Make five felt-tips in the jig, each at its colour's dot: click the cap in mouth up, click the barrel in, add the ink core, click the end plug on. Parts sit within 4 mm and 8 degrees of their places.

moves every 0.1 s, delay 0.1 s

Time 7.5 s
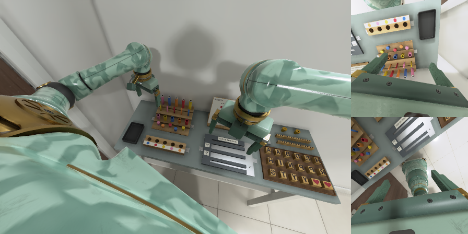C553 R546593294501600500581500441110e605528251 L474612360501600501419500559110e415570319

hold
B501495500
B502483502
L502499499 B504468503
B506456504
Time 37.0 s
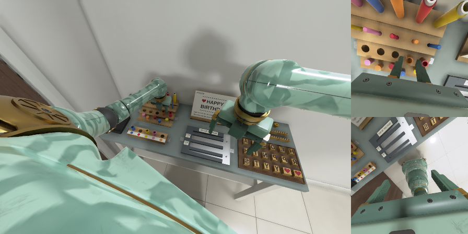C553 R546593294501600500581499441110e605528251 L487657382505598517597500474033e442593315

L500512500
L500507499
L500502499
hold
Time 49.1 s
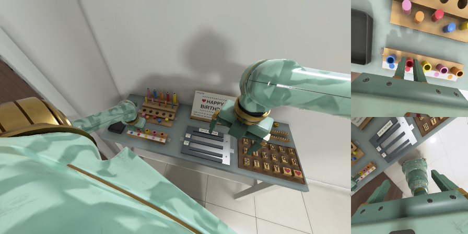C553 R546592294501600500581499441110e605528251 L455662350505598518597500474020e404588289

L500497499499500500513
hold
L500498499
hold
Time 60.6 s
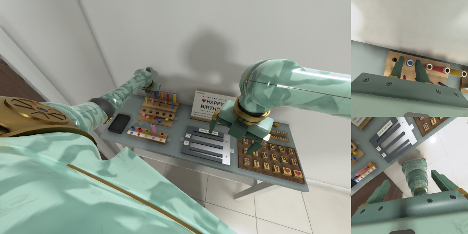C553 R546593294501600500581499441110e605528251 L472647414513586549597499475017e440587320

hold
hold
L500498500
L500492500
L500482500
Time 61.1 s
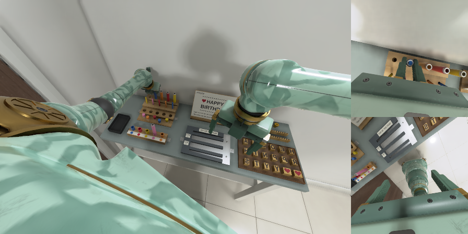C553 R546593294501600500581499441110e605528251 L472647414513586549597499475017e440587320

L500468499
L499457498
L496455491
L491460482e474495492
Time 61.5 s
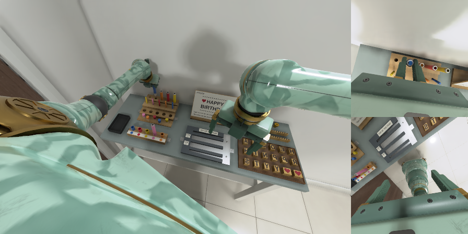C553 R546593294501600500581499441110e605528251 L472632413513586549597500475017e435584321

L485478469e466499482
L480494458e457499474
L478503452e454497469
L477506449e456494466
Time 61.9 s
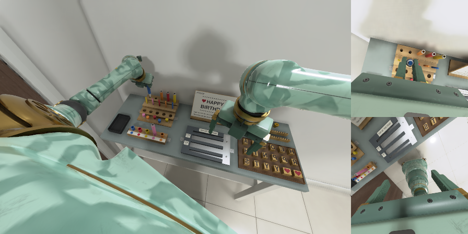C553 R546593294501600500581500441110e605528251 L465624399513586550597500475017e420583313

L477507448e459491463
L477507449e465493460
L477508449499501500500e471497456
L477508449e476500451
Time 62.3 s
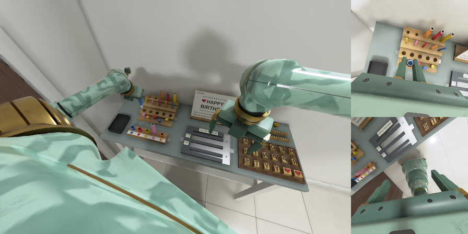C553 R546592294501600500581500441110e605528251 L455626377514586550597500474017e402580297

L477507451e482500449
L479507456e487500451
L485514468500500501500
L491520480
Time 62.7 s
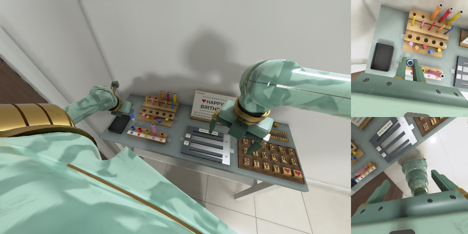C553 R546593294501600500581500441110e605528252 L446630357514586549596500474017e394580276

L496515491
L498507496
L499502499
hold
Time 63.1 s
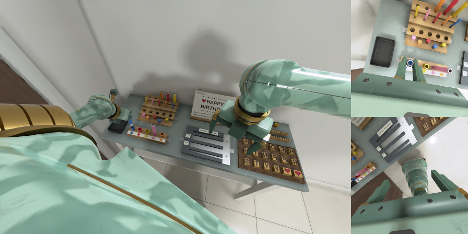C553 R546593294501600500581499441110e605528251 L444635353513586549596500473017e394582269

hold
hold
L500504500
L499510499
L499514499
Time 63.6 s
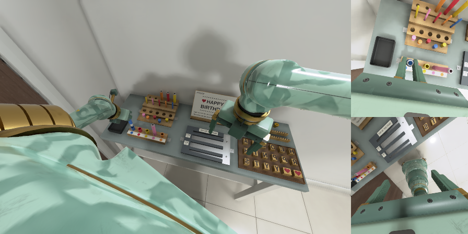C553 R546593294501600500581499441110e605528251 L444636353513586549596500473017e394582269

L500516500
L500516500e507509497
L500517500
L500517500
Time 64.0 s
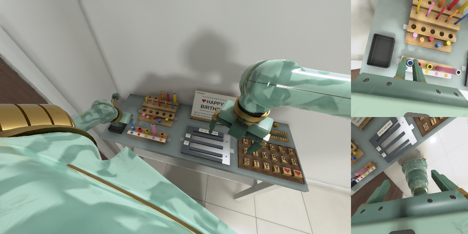C553 R546593294501600500581500441110e605528252 L444642354513586549596501474017e396585268

L500519501
L500513501
L500510500
L500510500
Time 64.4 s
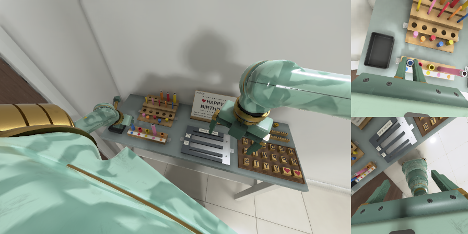C553 R546593294501600500581500441110e605528252 L444646354513586550596501473017e397586268

hold
L500509500499500500510
L500505500
L500499501499500499509
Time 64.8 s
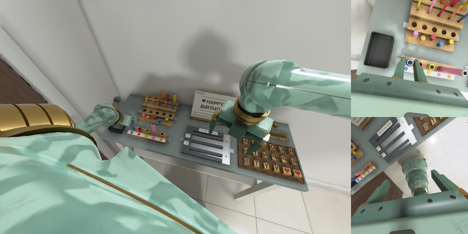C553 R546593294501600500581500441110e605528252 L444647353513586549596501474027e397586267

hold
L500495499
L500491499
L500484500e497496500
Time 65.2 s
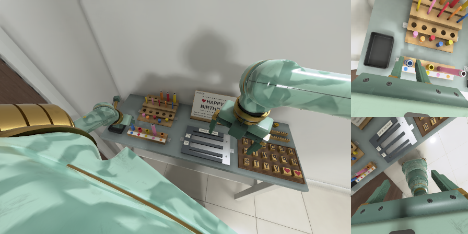C553 R546593294501600500581500441110e605528252 L444645354514586549596500474031e396586268

L501475501
L503470505
L510478515
L517489526e508503534
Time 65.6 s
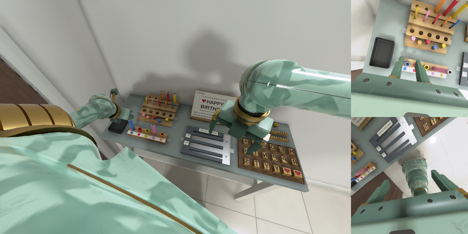C553 R546593294501600500581500441110e605528252 L445634355514586549596500473031e394582270

L525497537e516507544
L529499543e522507549
L530499545e527507547
L530500545e533509543
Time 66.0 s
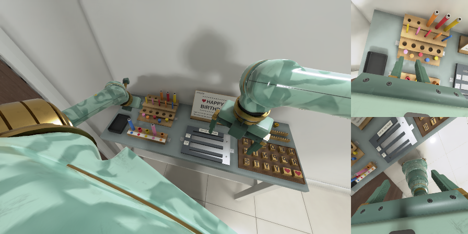C553 R546592294501600500581499441110e605528251 L458633374513586549596500474031e403585292

L531500545e538510540
L531500544500500500500e542510536
L531500545e546509533
L532500545
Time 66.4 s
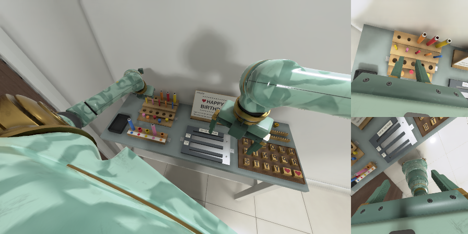C553 R546592294501600500581499441110e605528251 L469633392513587548597500474031e416588305

L530500541
L526501535
L519507524
L511512514501500500500
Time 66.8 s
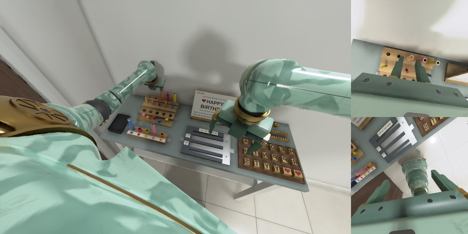C553 R546592294501600500581499441110e605528251 L481634409513587548597499474031e436588318

L505510506
hold
hold
L500501499
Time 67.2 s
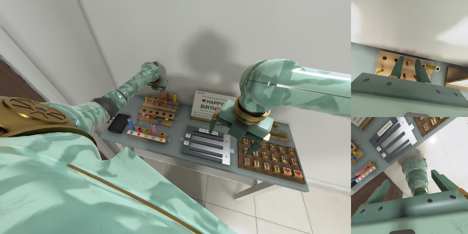C553 R546592294501600500581499441110e605528251 L483637411513586548597500474031e442587321

hold
hold
hold
L500504499
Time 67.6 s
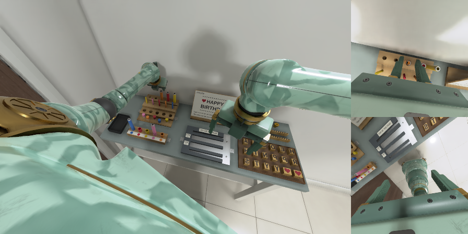C553 R546592294501600500581499441110e605528251 L483638411513586549597500474031e442587320

L500509499
L500515499
L500518500
L500516500
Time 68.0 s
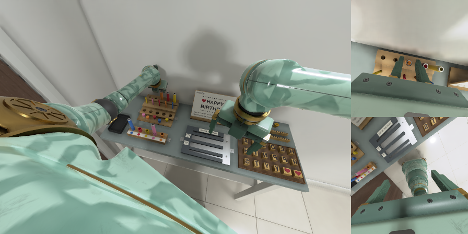C553 R546592294501600500581499441110e605528251 L483644411513586548597500474031e443588320

L500511500
L500505499
hold
hold
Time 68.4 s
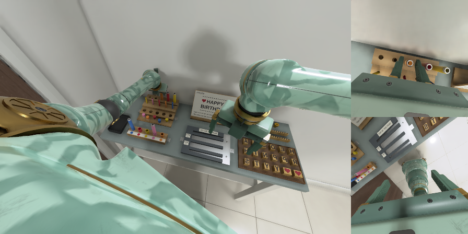C553 R546592294501600500581499441110e605528251 L483647411513586548597500474031e444589320

L500500500500500500469
hold
hold
hold
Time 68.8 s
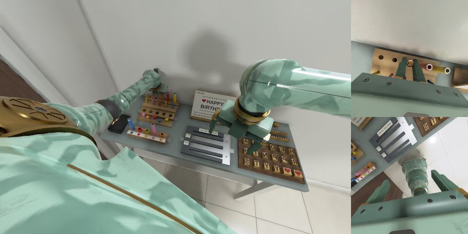C553 R546592294501600500581499441110e605528251 L483647411513586548597500474017e444589320

L500498499
L500493499
L500484500
L500471500
L499459499e491495501
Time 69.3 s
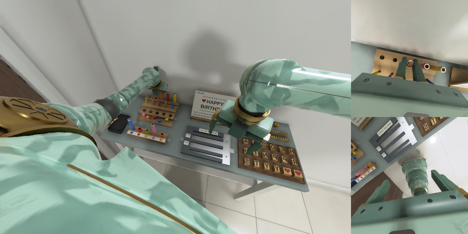C553 R546592294501600500581499441110e605528251 L483642411513586549597500474017e443588320

L500456493
L501460486
L502474473
L502490459
